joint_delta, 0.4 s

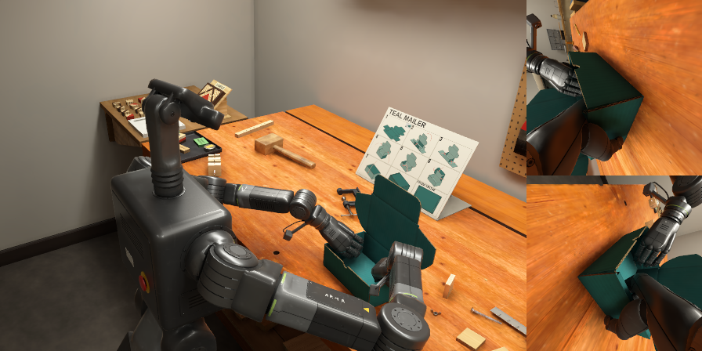R joints 67 45 -79 89 83 -47 -61, 542 -167 23, 44 -12 -89, 1 99 -13, 24, tips 15 27 124, 21 67 126, 4 66 125, -13 67 122, -28 69 109. L joints 54 28 -66 92 47 -46 -55, 563 34 28, 73 6 -68, 7 98 17, 10, tips 15 -34 124, 21 -58 124, 5 -59 124, -13 -57 122, -28 -59 109. Torso joints 347. Base. Camera -318 -867 934, 47 75 -46, 85 -53 0

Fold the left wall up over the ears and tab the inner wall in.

R498499496497497499499502t500500500i501502500m500501500r500501500l500500500 L499504499509494498503499t500500499i500500499m500500500r500500500l500499500 B500500500
